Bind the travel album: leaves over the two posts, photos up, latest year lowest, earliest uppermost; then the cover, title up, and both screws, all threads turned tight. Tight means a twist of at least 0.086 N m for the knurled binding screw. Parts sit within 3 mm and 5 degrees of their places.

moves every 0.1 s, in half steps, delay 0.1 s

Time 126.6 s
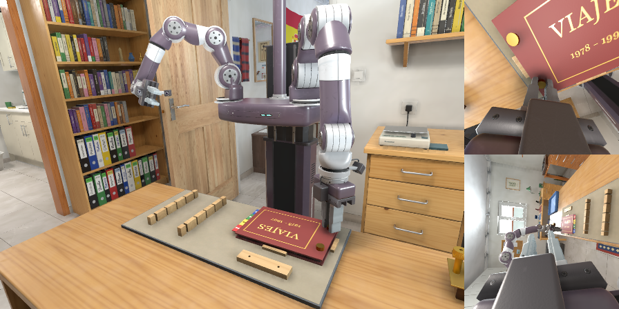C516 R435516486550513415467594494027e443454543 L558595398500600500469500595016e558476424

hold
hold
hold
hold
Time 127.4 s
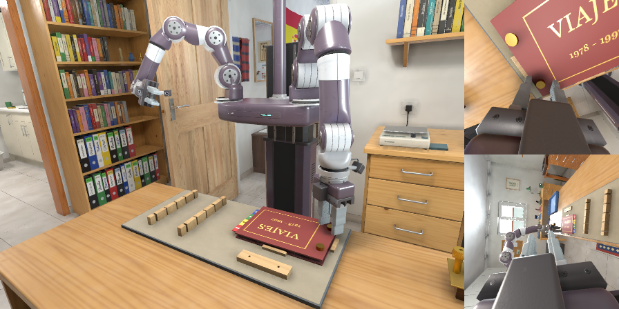C516 R435516486550513414467594494027e443454543 L557595398500600500469500595040e558476424

L503450497
L508426497
L520410502
L530406502
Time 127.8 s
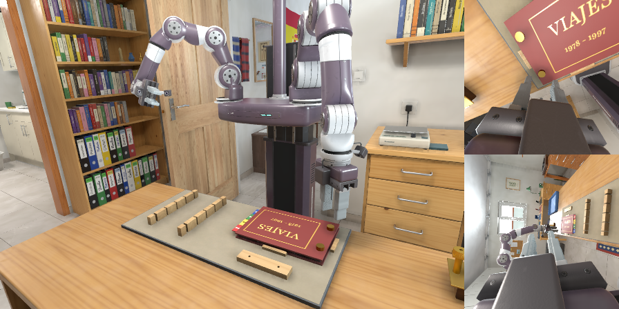C516 R435516486550513415467594494027e443454543 L559583398500600500469500595040e559467427

L527424503
L518452500
L508478497
hold
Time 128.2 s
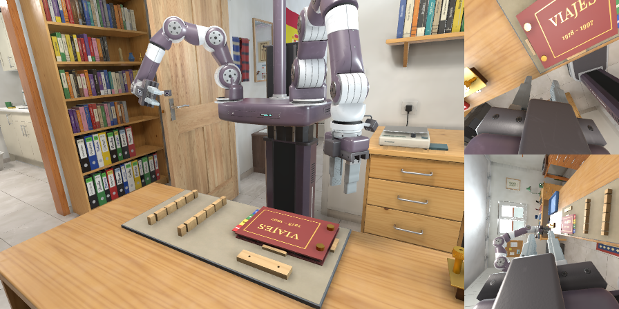C516 R435516486550513415467594494027e443454543 L564568399500600500469500595040e563455435

hold
hold
L498502499
hold
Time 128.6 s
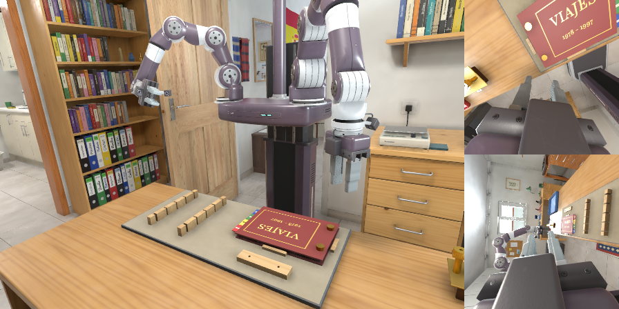C516 R435516486550513415467594494027e443454543 L564568399500600500469500595040e563455435

hold
hold
hold
hold
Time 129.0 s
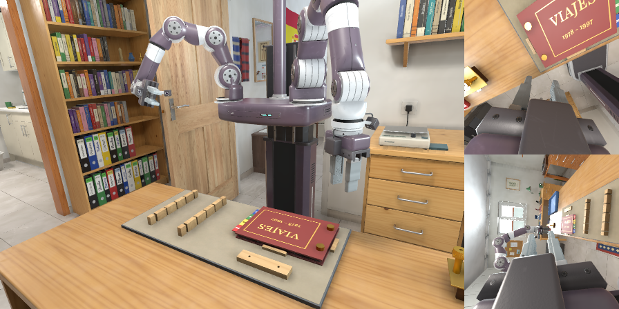C516 R435516486550513414467594494027e443454543 L564568399500600500469500595040e563454435

hold
hold
hold
hold
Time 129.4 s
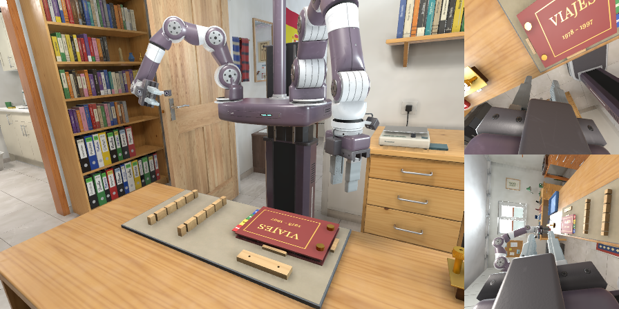C516 R435516486550513414467594494027e443454543 L564568399500600500469500595040e563455435

done
